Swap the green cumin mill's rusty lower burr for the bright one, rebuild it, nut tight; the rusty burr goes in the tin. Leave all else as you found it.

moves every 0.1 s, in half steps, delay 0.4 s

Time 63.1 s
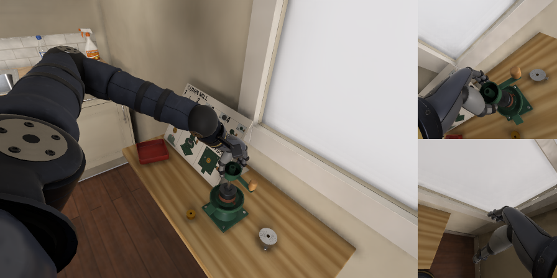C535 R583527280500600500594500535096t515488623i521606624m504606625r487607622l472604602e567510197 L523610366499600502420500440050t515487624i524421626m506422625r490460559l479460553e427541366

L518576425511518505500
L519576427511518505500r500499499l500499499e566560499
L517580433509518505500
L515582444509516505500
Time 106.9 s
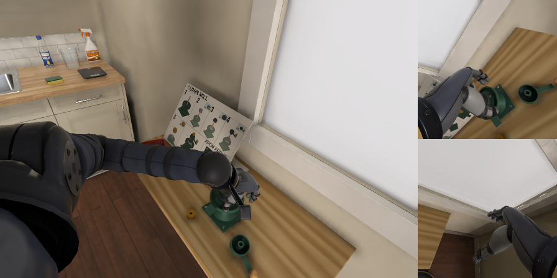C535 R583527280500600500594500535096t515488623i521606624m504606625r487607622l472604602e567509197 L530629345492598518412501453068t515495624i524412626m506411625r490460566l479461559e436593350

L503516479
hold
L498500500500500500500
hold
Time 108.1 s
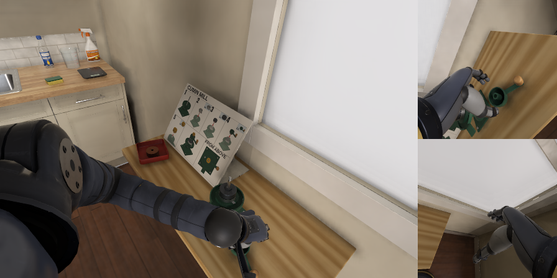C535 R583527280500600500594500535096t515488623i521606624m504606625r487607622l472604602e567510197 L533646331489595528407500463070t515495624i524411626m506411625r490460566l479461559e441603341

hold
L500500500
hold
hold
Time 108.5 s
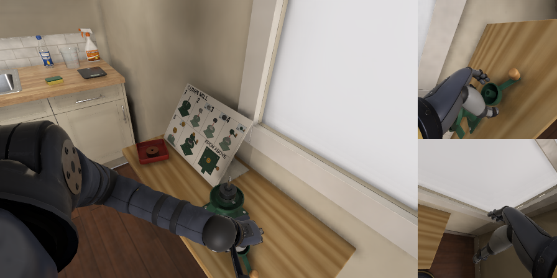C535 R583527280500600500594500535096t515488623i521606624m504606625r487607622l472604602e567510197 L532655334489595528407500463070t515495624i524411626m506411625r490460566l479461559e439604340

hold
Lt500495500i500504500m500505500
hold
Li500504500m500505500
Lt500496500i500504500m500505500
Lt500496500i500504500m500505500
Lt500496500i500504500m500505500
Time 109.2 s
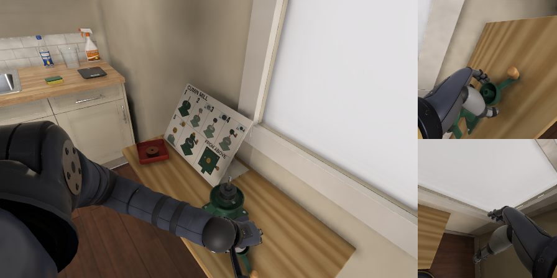C535 R583527280500600500594500535096t515488623i521606624m504606625r487607622l472604602e567510197 L532656334489595528407500463065t515493624i524413626m506413625r490460566l479461559e439604340

Lt500501500i500505500m500505500
Li500505500m501500500
Li500505500
Lt500493500i500501500m500502500
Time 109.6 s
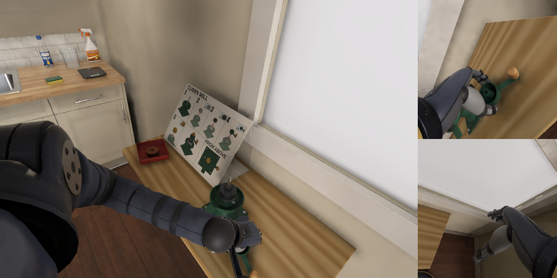C535 R583527280500600500594500535096t515488623i521606624m504606625r487607622l472604602e567510197 L532656334489595528407500463055t515489624i524418626m506419625r490460566l479461559e439604340

Lt501483499i499505499m500507499r500499498l500500498
Lt501475496i499509498m499511497r500500497
L500486500t502476496i499511498m500511497r500500497l501500497
L500464500t502476496i499513498m500513497r500500497e504488516
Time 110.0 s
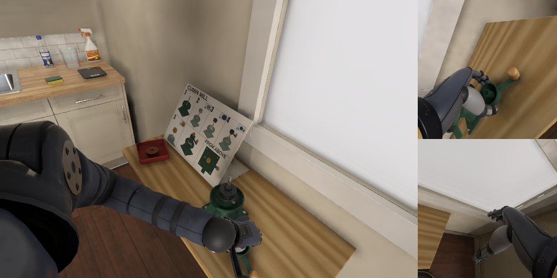C535 R583527280500600500594500535096t515488623i521606624m504606625r487607622l472604602e567510197 L532656334489595528407500463054t515490624i524422626m507420625r490460566l479461559e439604340

L499438506r500500497l501499498
L496416517t501476496r500500497l500500498
L492406533494494497500r500500497l500500498
L487410552485486492500
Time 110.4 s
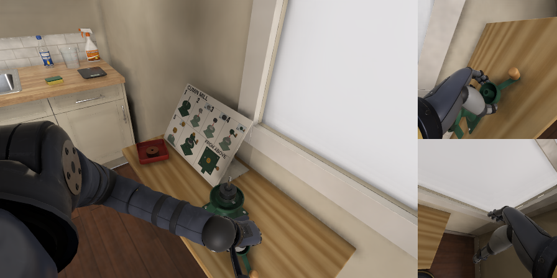C535 R583527281500600500594500535096t515488623i521606624m504606625r487607622l472604602e567510197 L532652334489595528407500463051t515487624i524421625m507421625r490460562l479461556e439603342

L480416565478484489500r500499497l500499498
L479420571476484487500
L479422573478484487500
L481422573480484488500r499499499l500499499
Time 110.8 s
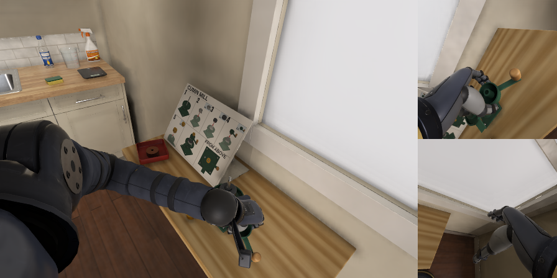C535 R584527280500600500594500535096t515488623i521606624m504606625r487607622l472604602e567510197 L530634340491597522409501458051t515487625i524422625m507421625r491460559l479460554e437594350

L483424573478484489500
L483428571476482487500
L483454559482486488500r500499499l500499499
L489494538491492495500
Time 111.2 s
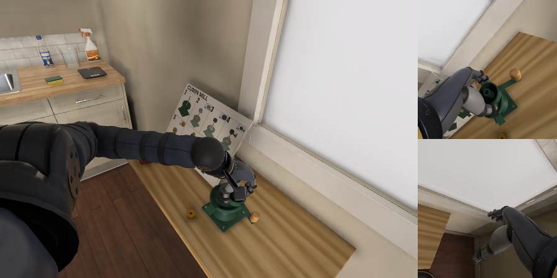C535 R583527281500600500594500535096t515488623i521606624m504606625r487607622l472604602e567510197 L526617356498600505415501448051t515487625i524422625m507421625r490459557l479459552e427577358

L494516519
L499510508
hold
hold
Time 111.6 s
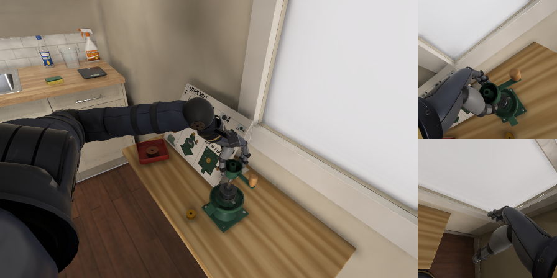C535 R583527281500600500594500535096t515488623i521606624m504606625r487607622l472604602e567510197 L523608367506600492420500440051t515487625i524422625m507421625r490458556l478458551e421574357

L500498498
L500504498500500498500
L500512500497498496500
L500520500
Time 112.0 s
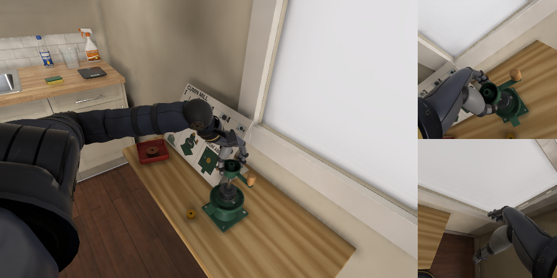C535 R584527280500600500594500535096t515488623i521606624m504606625r487607622l472604602e567510197 L523610369505600492420500439051t515487625i524422625m507421625r490458556l478458551e421574356

L500524500498500498500
L500528500
L500532500
L500534498
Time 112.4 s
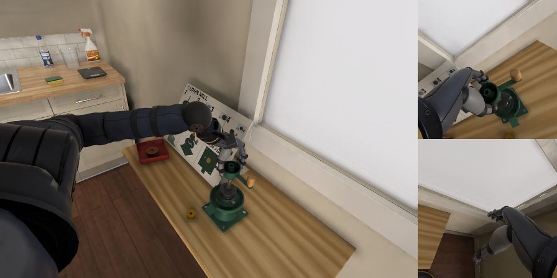C535 R583527281500600500594500535096t515488623i521606624m504606625r487607622l472604602e567510197 L523612369507599491421500439051t515487625i524422625m507421625r490458556l478458551e420576355

L500538498
L498532500
L500514500
hold
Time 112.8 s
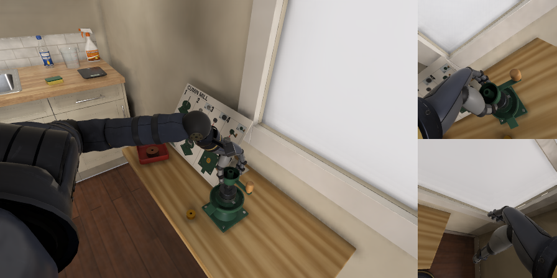C535 R583527281500600500594500535096t515488623i521606624m504606625r487607622l472604602e567510197 L523620369507599491421500439051t515487625i524422625m507421625r490458556l478458551e420579353

L500498498
hold
L500500500
L500504500500498500500
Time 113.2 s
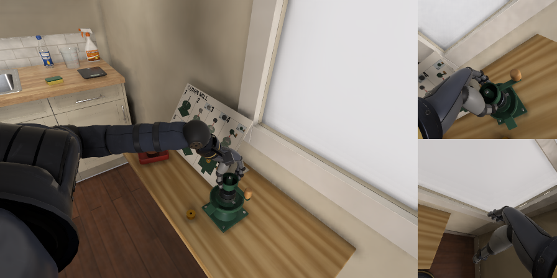C535 R583527281500600500594500535096t515488623i521606624m504606625r487607622l472604602e567510197 L523624369507599491421500439051t515487625i524422625m507421625r490458556l478458551e420581352

L500508498
L500508498
L500508500
L500508500
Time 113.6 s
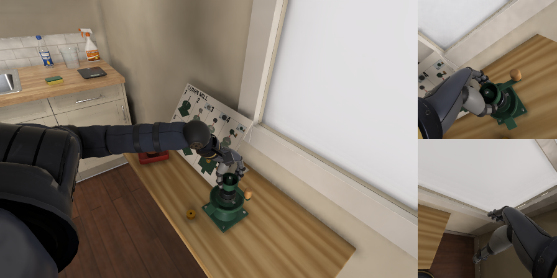C535 R583527281500600500594500535096t515488623i521606624m504606625r487607622l472604602e567510197 L523624369507599491421500438051t515487625i524422625m507422625r490458556l478458551e420581352

L500504500
hold
hold
L500502498t502482497i499509499m500509498
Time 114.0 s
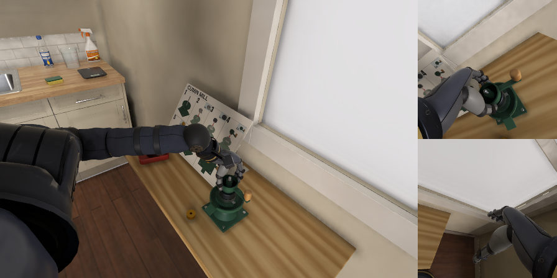C535 R583527281500600500594500535096t515488623i521606624m504606625r487607622l472604602e567510197 L523627369507599491421500438051t515487625i524422625m507422625r490458556l478458551e420583351

Lt501494500i500503500m500503500
Lt500501500i500499500m500499500
Lt500502500i500498500m500498500
Lt500503500i500497500m500497500
Lt500504500i500496500m500496500
Lt500507500i500491500m500492500r500500503l501502502
Lt500505500r500501503l500501503
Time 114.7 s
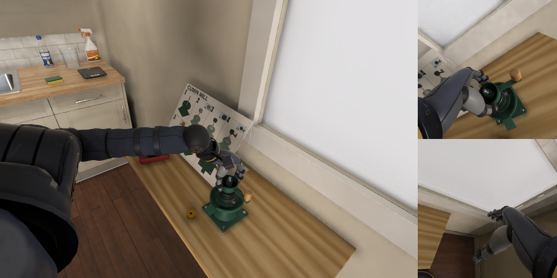C535 R583527280500600500594500535096t515488623i521606624m504606625r487607622l472604602e567510197 L523627368507599491421500438055t515490625i524420626m507420625r490458556l478458551e420583351

Lr500502507l501502505
Li499499500r500500504l500501503
L500496500r500500503l501502503
L500476500t500499500r500500502l501501503
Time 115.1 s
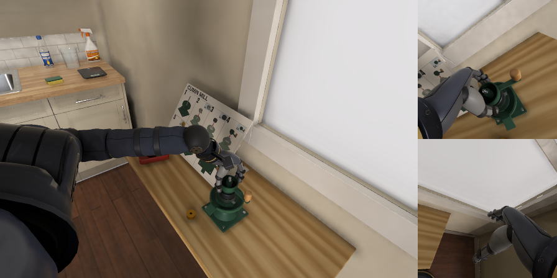C535 R583527280500600500594500535096t515488623i521606624m504606625r487607622l472604602e567510197 L523627368507599491421500438069t515496625i524412626m507412625r490458558l478459553e420583351

L498450500e496474515
L494432499r500500502l500500502
L481432494500496502500r500500502
L448460485505486505500
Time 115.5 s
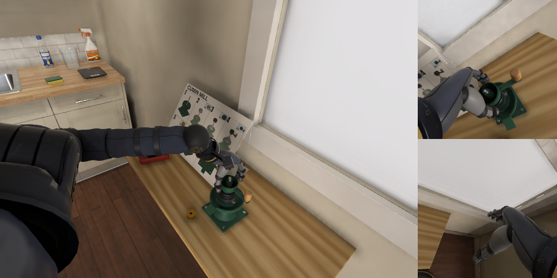C535 R583527280500600500594500535096t515488623i521606624m504606625r487607622l472604602e567510197 L523626368507599491421500438071t515496625i524411626m507411625r490459563l479461557e420583351

L414496477509478509500r500501501
L402528474509472511500
L406550476509472511500
L425572482507482507500
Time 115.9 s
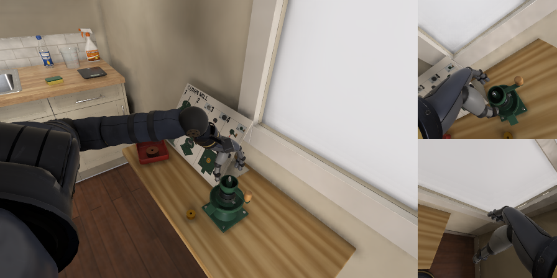C535 R584527281500600500594500535096t515488623i521606624m504606625r487607622l472604602e567510197 L518613367506600493424500435070t515496625i523411626m507411625r490459565l479461559e416578352

L446590487e451516432
L469602492500498502500e471516447
L483602496e491524461
L494582499e500524472
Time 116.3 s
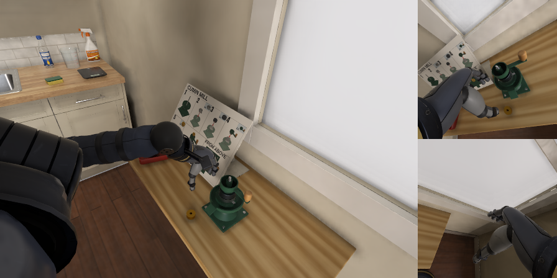C535 R583527280500600500594500535096t515488623i521606624m504606625r487607622l472604602e567510197 L498622363501600500437501422070t515496625i523411626m507411625r490460566l479461559e402586335

L498558498
L500530498
hold
hold
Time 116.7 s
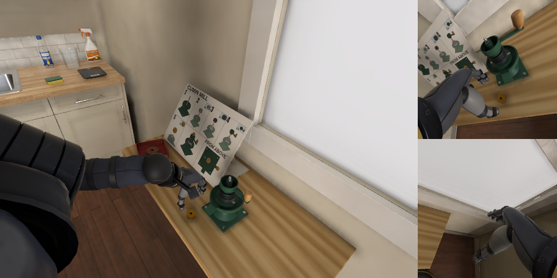C535 R583527280500600500594500535096t515488623i521606624m504606625r487607622l472604602e567510197 L493641362500600500438500422070t515496625i523411626m507411625r490460566l479461559e398589327

hold
hold
hold
L500500502
hold
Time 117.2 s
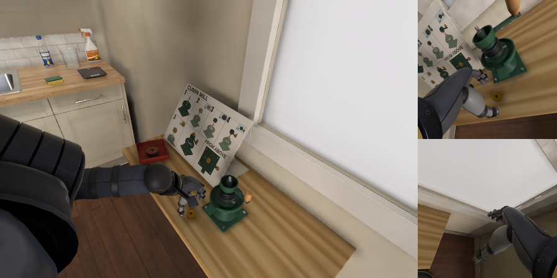C535 R583527280500600500594500535096t515488623i521606624m504606625r487607622l472604602e567510197 L493647362500600500438500422070t515496625i523411626m507411625r490460566l479461559e399591325

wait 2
L500516500t500493500i500507500m500508500
L500534500t500489500i500511500m500512500
L500542500t500490500i500510500m500506500
L500540500t500495500i500502500m500502500
L500536498t500500499i500502500m500502500
L500530500t500497500i500503500
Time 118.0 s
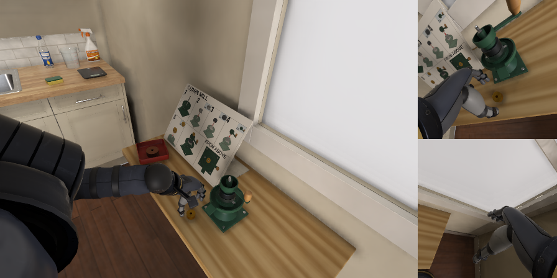C535 R583527280500600500594500535096t515488623i521606624m504606625r487607622l472604602e567510197 L493649362500600500438500422062t515492625i523415626m507415625r490460566l479461559e400593324

L500520500t501488499i500508499m499507499r500499498l500499498
Lt500496500i500503500m500502500r500499500l500499500
Lt500503500i500498500m500499500r500500501l500500501
hold
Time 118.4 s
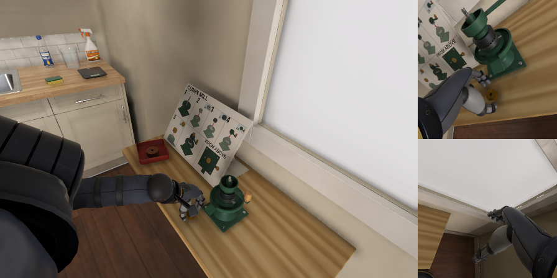C535 R583527280500600500594500535096t515488623i521606624m504606625r487607622l472604602e567510197 L494657362500600500438500422049t515485624i523421626m507420625r490460566l479461559e401595322

Lt500497500i500505500m500504500
Lt500495500i500505500
Li500505500m500505500
Lt500496500i500505500m500505500
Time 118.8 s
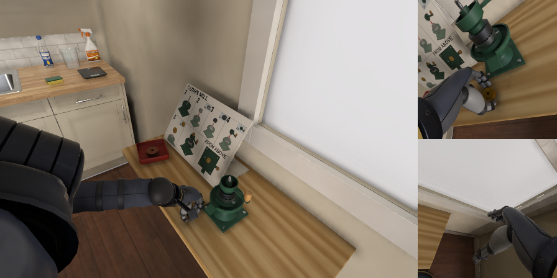C535 R583527280500600500594500535096t515488623i521606624m504606625r487607622l472604602e567510197 L494660362500600500438500422043t515482624i523424625m506423625r490460566l478461559e401596321

Lt500496500i500505500m500505500
Li500505500m500505500
Lt500496500i500505500m500505500
Lt499501500i500501500m500505500
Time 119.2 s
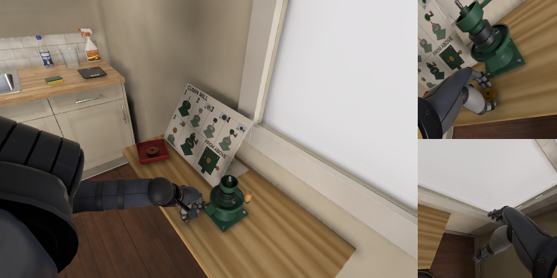C535 R583527280500600500594500535096t515488623i521606624m504606625r487607622l472604602e567510197 L494660362500600500438500422034t515478624i523429625m506428625r490460566l478461560e401596321

Lt500497499i500502499m500501499
Lt500490498i499505499m500502499r500500498l501500498
Lt501484496i499506498m500504498r500500497
Lt501488497r500500497l501500497
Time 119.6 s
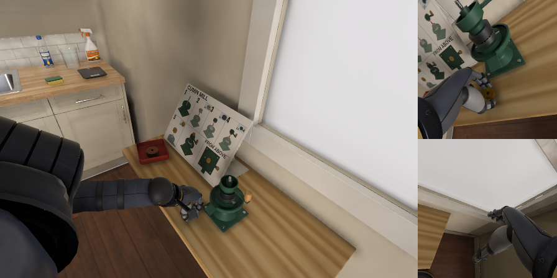C535 R583527280500600500594500535096t515488623i521606624m504606625r487607622l472604602e567510197 L494659362500600500438500422026t515476625i524434626m506434626r490460566l478461560e401596321

L500496500i499507498m500506498r500500497
L500476500500496500500t501489498r500500497l501500497
L500450500500490500500r500500497e497492506
L504424499500484500500t502488497r500500497l500500498e502492514
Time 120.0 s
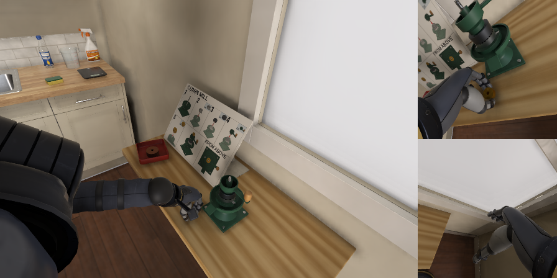C535 R583527280500600500594500535096t515488623i521606624m504606625r487607622l472604602e567510197 L494660362500600500438500422024t515474624i523434625m507434625r490460564l479461557e401596321

L512406502500480500500t502486497i499507498m499506498r500500497l500500498
L527406507500468502500t502485496i499508498l500499498
L541412509500456502500t502484496m499507498r500499498
L556418513500450500500i499509498l500499499
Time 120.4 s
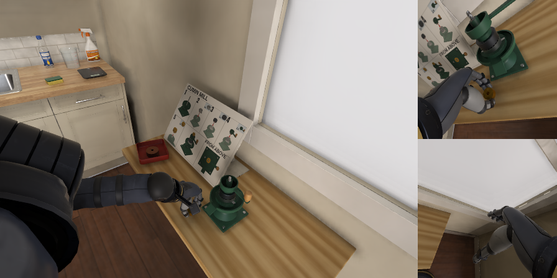C535 R583527281500600500594500535096t515488623i521606624m504606625r487607622l472604602e567509197 L494650362501600500443500418024t515474624i523435625m507435625r491460560l479461554e401595322

L562424514500450500500r499499499l500499499
L548446512500464502500
L525470507500480502500
L512484502500488500500r500499499l500499499e530500514
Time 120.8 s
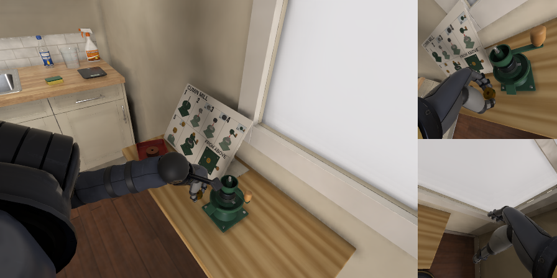C535 R583527280500600500594500535096t515488623i521606624m504606625r487607622l472604602e567510197 L502630364501600500470500405023t516474624i524435626m506435625r491459558l479460552e416603329

L508486501500492500500e524500513
L508486503500492500500e525502509
L512486502500492500500t501485496r500498499e527502507
L514486502500492500500e527502507
